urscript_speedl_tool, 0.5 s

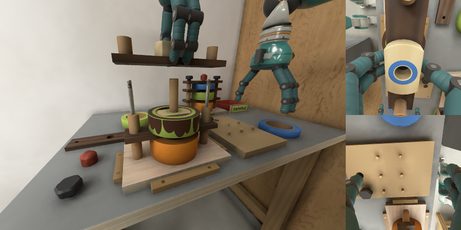R 253 68 334, 1 100 1, 35 1 -94, 124, tips 0 -71 146, 12 70 147, -12 70 147. L 2 -36 243, -1 100 0, -35 0 94, 42, tips 0 29 145, 12 -30 146, -12 -30 147. Base. Head -25 18. Camera 1008, 0 32 95, 100 0 0

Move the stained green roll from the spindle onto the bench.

speedl(in_tool([-0.222, -0.003, -0.051, 0.00, -0.01, 0.00]), a=5) # right
rq_move(5) # right
set_thumb([0.000, 0.000, 0.000]) # right
set_index([0.000, 0.000, 0.000]) # right
set_middle([0.000, 0.000, 0.000]) # right
speedl(in_tool([0.147, 0.014, -0.009, 0.00, 0.00, 0.00]), a=5) # left
rq_move(201) # left
set_thumb([0.000, 0.000, 0.000]) # left
set_index([0.000, 0.000, 0.000]) # left
set_middle([0.000, 0.000, 0.000]) # left
set_base([0.000, 0.000, 0.000])
set_head([0.00, 0.00])
